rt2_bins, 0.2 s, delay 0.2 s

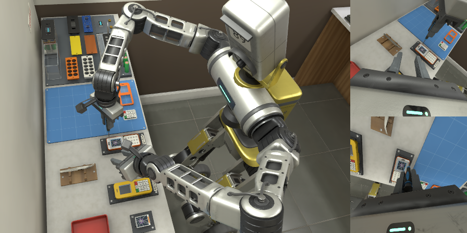R 463 -116 111, 0 0 -100, 46 -89 0, 16. L 461 42 139, 37 -67 -64, -88 -48 0, 34. Base. Camera 572 534 1006, -30 -54 -78, -93 34 12

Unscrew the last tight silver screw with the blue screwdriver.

0 128 128 128 128 127 41 254 128 128 128 128 128 128 176 128 128 128
